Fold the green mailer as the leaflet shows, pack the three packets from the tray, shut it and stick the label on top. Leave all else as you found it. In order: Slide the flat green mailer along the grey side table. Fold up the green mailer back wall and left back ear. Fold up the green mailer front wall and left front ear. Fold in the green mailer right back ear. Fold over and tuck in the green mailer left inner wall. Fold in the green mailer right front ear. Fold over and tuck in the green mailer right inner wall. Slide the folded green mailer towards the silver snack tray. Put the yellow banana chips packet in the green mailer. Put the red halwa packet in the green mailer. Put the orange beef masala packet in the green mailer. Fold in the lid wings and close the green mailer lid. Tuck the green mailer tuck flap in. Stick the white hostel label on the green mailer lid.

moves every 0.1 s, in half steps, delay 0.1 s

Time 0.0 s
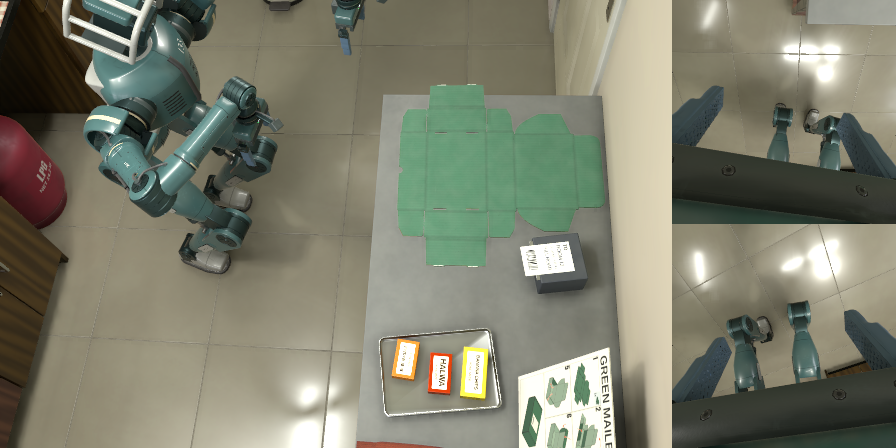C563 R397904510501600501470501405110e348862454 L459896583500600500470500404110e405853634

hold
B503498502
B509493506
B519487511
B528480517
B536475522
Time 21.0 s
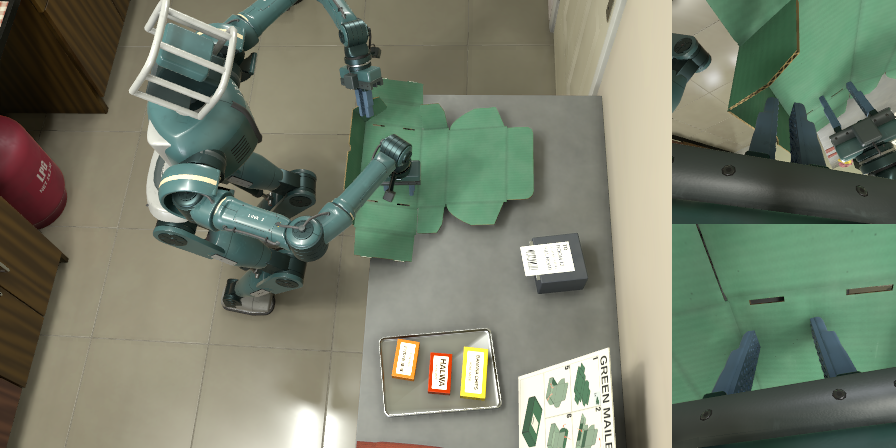C563 R484941489500600504400500502050e432887433 L466920535509584446575458448018e428889633

R493508420502442498500 L538536451546458500540
R493500412502438498500 L524560472546460500539
R493500410502436498500 L513578489544462500500
R491500410502434498500 L506582500534468499500
R495494416504436498500 L504578502522478498500
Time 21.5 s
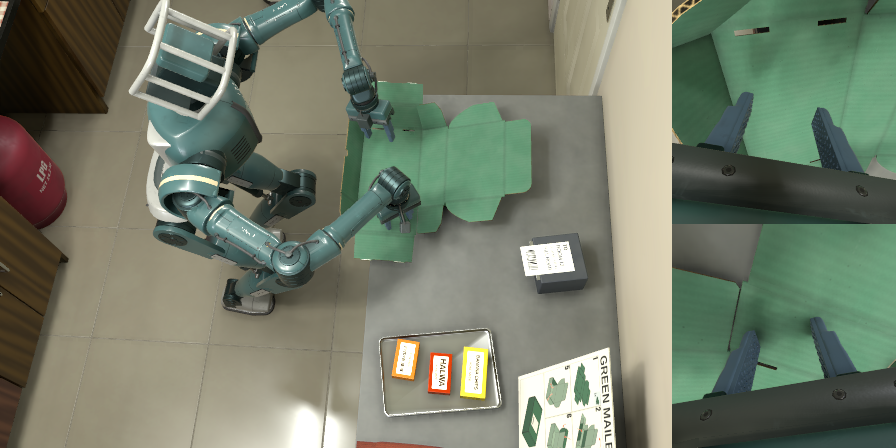C563 R482943467501600505413503451050e424890419 L473934526520597489591478465063e443877606

R514470449515450489500 L504558500512490499500
R535444483530466479500 L504538500
R550438500538474475500 L504522500
R558454503538476475500 L504520500
R566478502538476475500 L504516500
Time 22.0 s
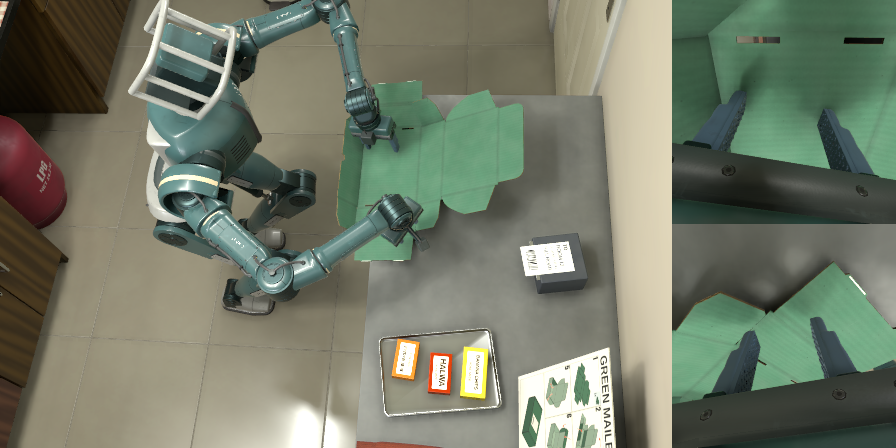C563 R489932458512595528440529426050e416890410 L474945526520598498593480470070e446881599

R572496502540474473500
R572510502540474475500
R567512508536476477500
R544506541523486484500
R518498569505494494500e518500523
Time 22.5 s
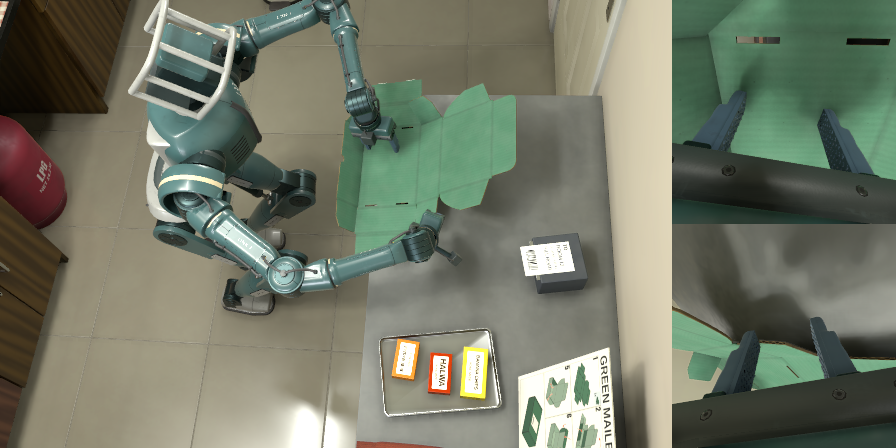C563 R507931460521576561466565432050e421899415 L474945526520598499593480470070e446882599

R495486561486492501500e520474520
R483480534473486508500
R474478526467482511500 L504512500
R476480522463482513500 Le500498500
R480498522455478520500 L502514500499502510500
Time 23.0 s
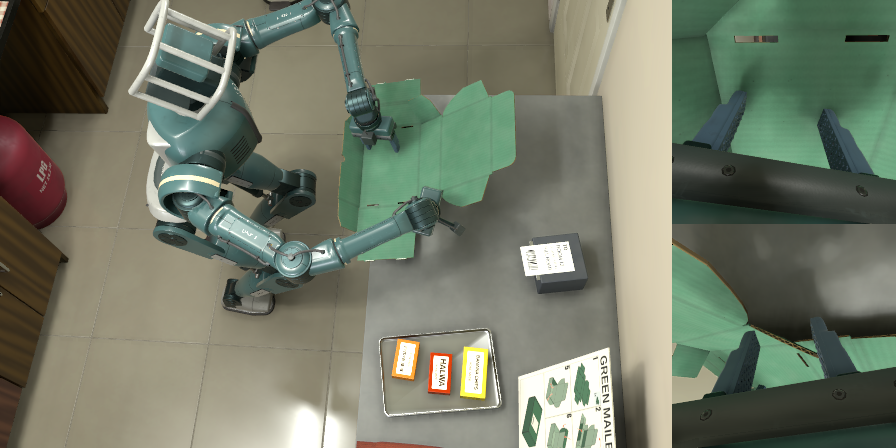C563 R504927471512587549472550418050e426893421 L474945526520598499593480470070e446882599

R488516523446472527500 L502516500502502522500
R490526525442468529500 L502518500502500528500
R490524523444470527500 L502518500502500526500
R493514515463482517500 L500516500501500516500
R498504504485494507500
